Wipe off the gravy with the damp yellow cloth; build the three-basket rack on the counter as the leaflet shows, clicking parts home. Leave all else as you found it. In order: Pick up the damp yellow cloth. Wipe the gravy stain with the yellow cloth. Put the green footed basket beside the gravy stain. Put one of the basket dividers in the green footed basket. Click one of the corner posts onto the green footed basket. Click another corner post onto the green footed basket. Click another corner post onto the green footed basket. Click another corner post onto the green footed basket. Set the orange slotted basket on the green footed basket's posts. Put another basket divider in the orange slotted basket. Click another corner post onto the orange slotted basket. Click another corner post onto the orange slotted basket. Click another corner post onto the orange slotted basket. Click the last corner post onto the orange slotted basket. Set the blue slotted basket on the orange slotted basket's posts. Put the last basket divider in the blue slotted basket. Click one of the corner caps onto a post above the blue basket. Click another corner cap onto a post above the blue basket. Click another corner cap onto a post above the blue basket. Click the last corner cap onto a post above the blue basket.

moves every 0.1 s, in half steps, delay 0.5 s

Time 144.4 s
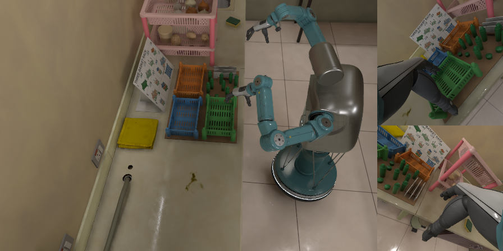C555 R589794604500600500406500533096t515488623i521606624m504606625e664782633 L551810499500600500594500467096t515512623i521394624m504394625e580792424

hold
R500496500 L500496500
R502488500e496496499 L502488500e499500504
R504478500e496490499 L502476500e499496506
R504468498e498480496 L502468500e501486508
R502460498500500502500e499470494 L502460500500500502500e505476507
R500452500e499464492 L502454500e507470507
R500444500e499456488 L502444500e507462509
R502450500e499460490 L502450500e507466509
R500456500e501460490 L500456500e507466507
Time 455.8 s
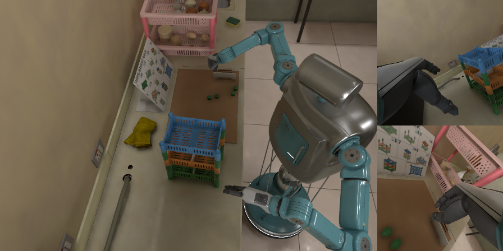C555 R521809565496600507459492591014t515532625i521561626m504561626e600754566 L533757349466584541589543485096t516513623i521396625m504393625e623773307

R542554547496534500500
R539556542496532499500e504514500
R528552529496522500500
R516540516498512500500
R507522507
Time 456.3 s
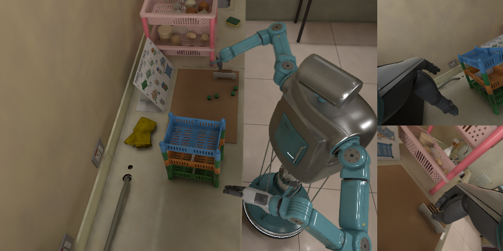C555 R532820579499600503492497600014t515532625i521561626m504561626e604755566 L533757349466584541589543485096t516513623i521396625m504393625e623773307

hold
R500500500500500500500
hold
hold
hold
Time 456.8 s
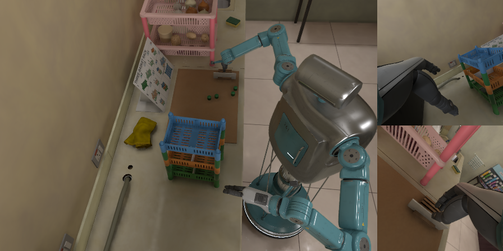C555 R540833587500600500513500599014t515532625i521561626m504561626e605757566 L533757349466584541589543485096t516513623i521396625m504393625e623774306

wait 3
R500514498
R501526496
R500530498
R500530500t500504500i500496500m500496500
R500528500t500506500i500494500m500494500
R500522498t500506500i500493500m500494500
R500512500t500506499i500493499m500494499
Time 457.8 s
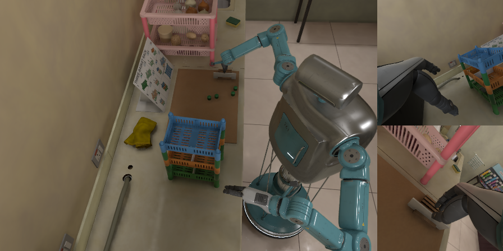C555 R540835586500600500513500599014t515532625i521561626m504561626e604757566 L533757349466584541589543485096t516513623i521396625m504393625e623774306

Rt500506499i500494499m500494499
Rt500504499i500497499m500499499
Rt501508497i500495498m500498499
Rt501513495i500493497m501497498
Ri499492497
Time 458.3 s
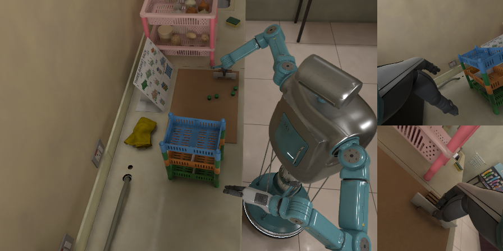C555 R540842586500600500513500599003t515538625i521555626m504555626e601758566 L533757349466584541589543485096t516513623i521396625m504393625e623774306

Rt501512496m500495498
hold
Ri500491497
hold
hold
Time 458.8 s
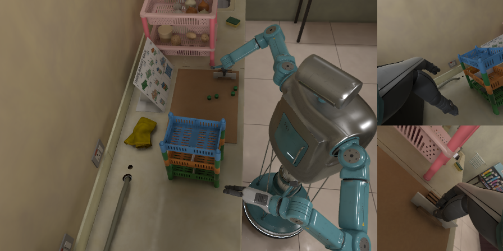C555 R540842586500600500513500599000t515539624i522553626m504554626e600758566 L533757349466584541589543485096t516513623i521396625m504393625e623774306

hold
hold
hold
hold
hold
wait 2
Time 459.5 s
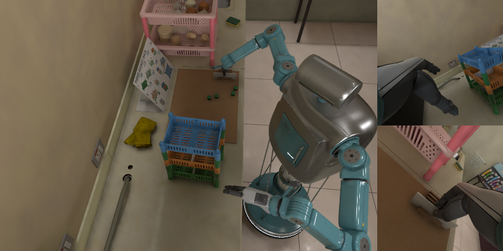C555 R540842586500600500513500599000t515539624i522553626m504553626e600758566 L533757349466584541589543485096t516513623i521396625m504393625e623774306

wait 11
R500480500
R500456498
R495430491500496498500e526494499
R490414481500490498500e526494499 Le504496500
R480408466500482500500e518490498
R472412451500474500500e508488499
R464418440500470498500e494490501
R464426434500466498500e488494501
R461432430500464500500e480500500
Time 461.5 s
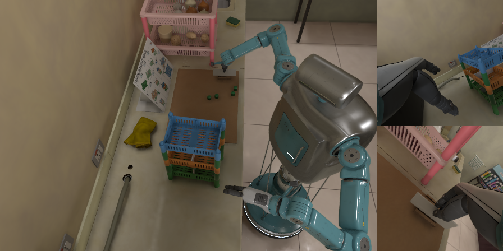C555 R539831585500600500511500599000t515539624i522553626m504553626e604757566 L533757349466584541589543485096t516513623i521396625m504393625e623773306

R461436426500464500500
R460438422500466498500
R460440418500466498500
R460444418500464500500
R461446416500464500500
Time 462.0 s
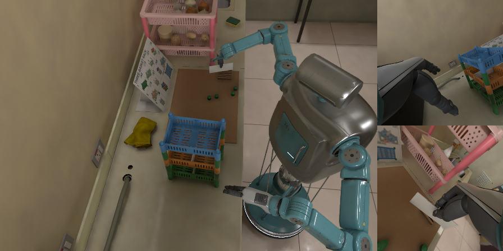C555 R531809571501600500485500599000t515539624i522553626m504553626e605755566 L533757349466584541589543485096t516513623i521396625m504393625e624773306

R461446414500466500500
R461448412500468500500
R463450412500468498500
R465450410500468498500
R465452410500470500500
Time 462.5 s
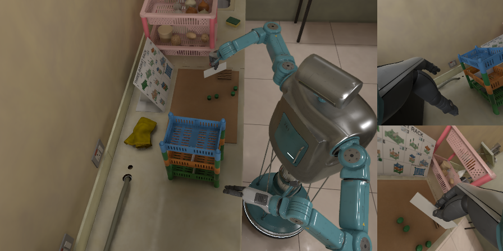C555 R521793550501600501454499589000t515539624i522553626m504553626e595754566 L533757349466584541589543485096t516513623i521396625m504393625e623773306

R467454409500472500500t502512496i498491496
R468454407500472500500
R468454407502474500500e421474451
R470456405502476500500e427464449
R472456405500476500500e435456444
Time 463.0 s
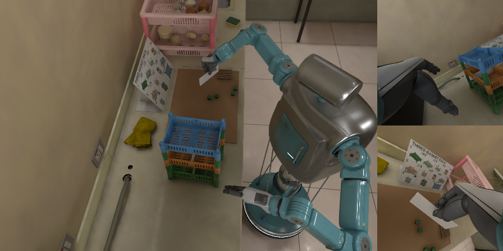C555 R511779526501600502430499571000t515539624i522553626m504553626e575751562 L533757349466584541589543485096t516513623i521396625m504393625e623773306

R474458404500478500500e438460439
R474458402500480500500e444458436
R476460402500480500500e455444433
R476460402500482500500e467432431
R478460402500484502500e477426430
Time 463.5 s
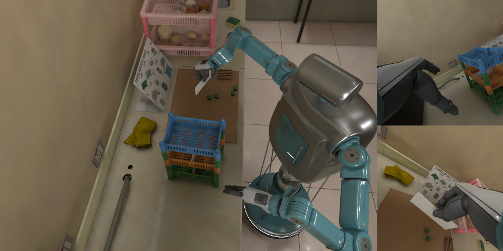C555 R503767501501600504415499552000t516539624i521553625m504553625e554745550 L533757349466584541589543485096t516513623i521396625m504393625e623773306

R480462400500486502500e487422427
R482464399500486502500e488432421
R484464399500488500500e486452415
R484466399500490500500e483468409
R485470397500492500500e487474407
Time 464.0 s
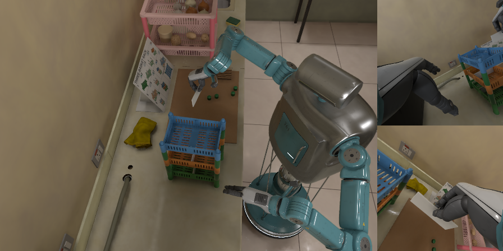C555 R496756475501600504407499536000t516539624i521553625m504553625e540731533 L533757349466584541589543485096t516513623i521396625m504393625e623773306

R487476395500492502500
R490488399500494502500
R491520414500496502500
R494550436
R496556466
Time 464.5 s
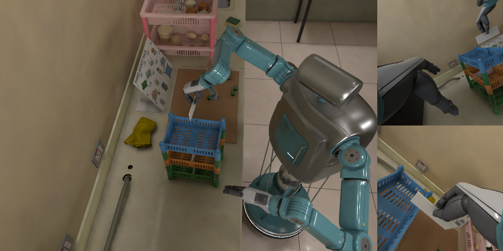C555 R491747448500600505403499526000t516539624i521553625m504553625e536715511 L533757349466584541589543485096t516513623i521396625m504393625e623773306

R499544488
R500524500
hold
hold
R500500500
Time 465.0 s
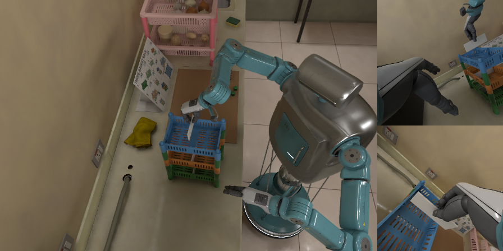C555 R489751426499600506403498522000t516539624i521553625m504553625e533715488 L533757348466584541589543485096t516513623i521396625m504393625e623773306

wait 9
Rt501512496i500492497
hold
R502502500500498500500
R502508500500496502500
R504512500502496502500
R502514500e500500502
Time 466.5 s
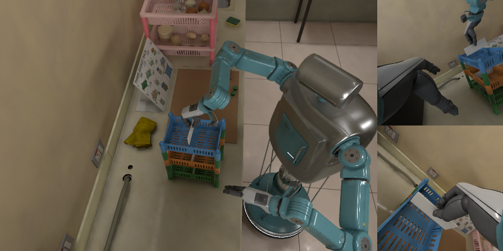C555 R489755426499600506403498522000t516539624i521553625m504553625e532717488 L533757349466584541589543485096t516513623i521396625m504393625e623773306

R500514498500498500500e500500502
R500510496
R500508496
R500506496
R500506496
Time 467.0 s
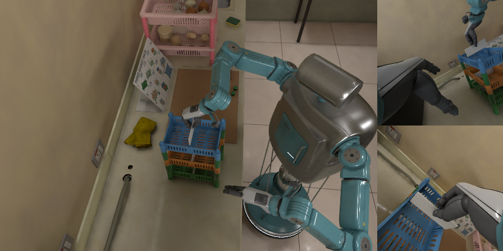C555 R489757426498600507402497520000t515539624i521553626m504553626e531718489 L533757349466584541589543485096t516513623i521396625m504393625e623773306

hold
hold
hold
hold
hold
